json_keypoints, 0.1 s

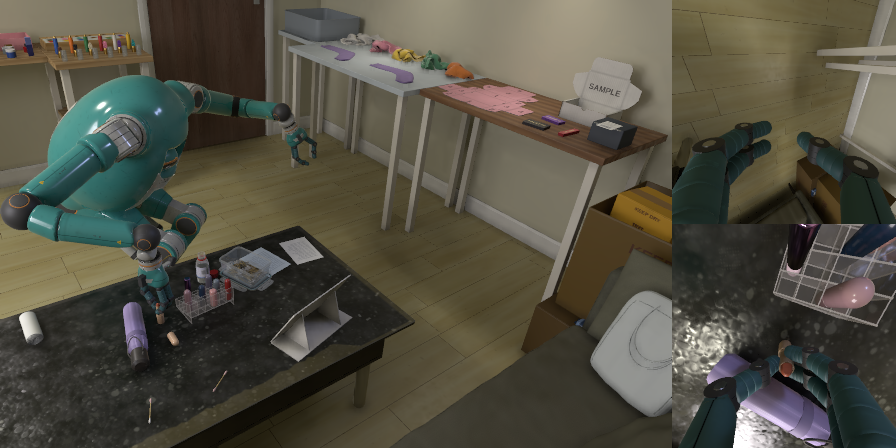R 298 -485 469, 1 2 -100, 95 -32 0, 4, tips 0 -12 145, 12 9 146, -12 10 146. L 560 414 575, 47 19 -86, 67 56 48, 27, tips 0 23 145, 12 -21 146, -12 -21 146. Base. Camera 895 -1522 1438, -9 85 -51, 99 14 6
{"right": {"points": [297.0, -487.3, 589.0, 286.6, -481.1, 469.0, 309.1, -488.6, 469.0], "thumb": [0.0, -11.6, 145.3], "index": [11.5, 8.5, 146.4], "middle": [-11.5, 9.9, 146.5]}, "left": {"points": [503.7, 391.4, 678.4, 575.6, 427.1, 586.1, 543.9, 400.6, 563.3], "thumb": [0.0, 22.9, 145.5], "index": [11.5, -21.4, 146.1], "middle": [-11.5, -21.4, 146.1]}, "base": [0.0, 0.0, 0.000]}

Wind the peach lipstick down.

{"right": {"points": [297.7, -486.2, 586.0, 291.9, -476.1, 466.2, 305.1, -491.0, 465.9], "thumb": [0.0, -4.3, 142.7], "index": [11.5, 3.5, 144.7], "middle": [-11.5, 2.4, 143.3]}, "left": {"points": [503.8, 391.1, 678.5, 575.9, 427.0, 586.4, 543.8, 400.2, 563.2], "thumb": [0.0, 23.6, 144.9], "index": [11.5, -21.7, 146.2], "middle": [-11.5, -21.7, 146.2]}, "base": [0.1, 0.0, 0.000]}
